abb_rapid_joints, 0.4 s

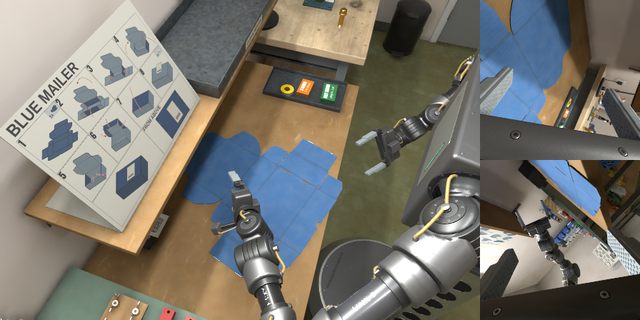R joints -12 59 -60 127 13 9 -36, 266 -140 93, 50 85 -14, -56 20 -81, 110. L joints 49 62 -73 115 -14 -16 156, 559 231 158, 64 -60 -48, 31 -37 87, 110. Torso joints 767. Base. Camera 269 705 1073, 29 -52 -80, -87 -50 0
T_ROB_R: MoveAbsJ [-12.0,58.9,-60.0,127.3,12.5,9.5,-36.1], vmax, fine, tool0;
T_ROB_R: g_MoveTo 110.0;
T_ROB_L: MoveAbsJ [48.7,61.8,-73.3,115.0,-13.8,-15.7,156.0], vmax, fine, tool0;
T_ROB_L: g_MoveTo 110.0;
Set_torso [766.6];
Set_base [0.0,0.0,0.0];

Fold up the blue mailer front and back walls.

T_ROB_R: MoveAbsJ [-13.3,47.3,-70.9,128.7,27.3,6.9,-66.9], vmax, fine, tool0;
Set_base [0.1,0.0,0.0];
